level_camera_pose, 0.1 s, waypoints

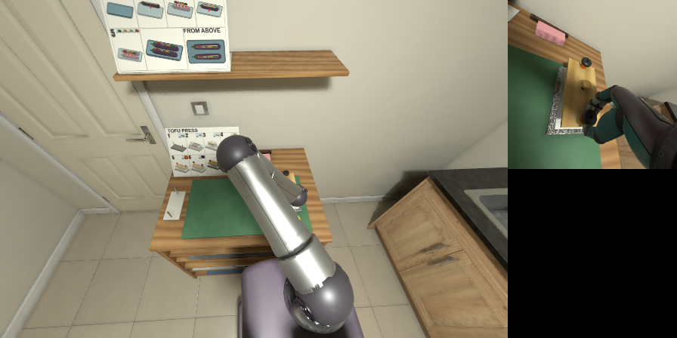R 194 814 475, 0 100 0, 39 0 92, 26, tips 15 25 124, 24 67 125, 6 65 125, -10 43 56, -22 42 51. Base. Camera 933, 0 77 64, 100 0 0
R548704369500600500539500592026t500500500i500500500m500500500r500500500l500500500 B500500500

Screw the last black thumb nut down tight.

R548703369500600500574500568011t503522494i499490497m500494498
